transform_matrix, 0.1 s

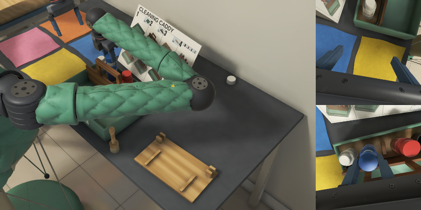R 547 -202 981, 17 -4 -98, -25 -97 0, 40. L 584 37 1025, -9 -39 -92, -98 22 0, 110. Base. Camera -373 -985 1929, 59 35 -72, 51 -86 0
right matrix: 0.954 -0.247 0.170 0.547 -0.243 -0.969 -0.041 -0.202 0.174 -0.002 -0.985 0.981; gripper: 0.040
left matrix: -0.201 -0.976 -0.089 0.584 -0.894 0.220 -0.391 0.037 0.401 0.001 -0.916 1.025; gripper: 0.110
base: 0.000 0.000 0.000

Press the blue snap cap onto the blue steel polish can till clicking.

right matrix: 0.954 -0.247 0.170 0.547 -0.243 -0.969 -0.043 -0.202 0.175 -0.001 -0.985 0.980; gripper: 0.030
left matrix: -0.201 -0.976 -0.090 0.584 -0.894 0.220 -0.391 0.037 0.401 0.002 -0.916 1.025
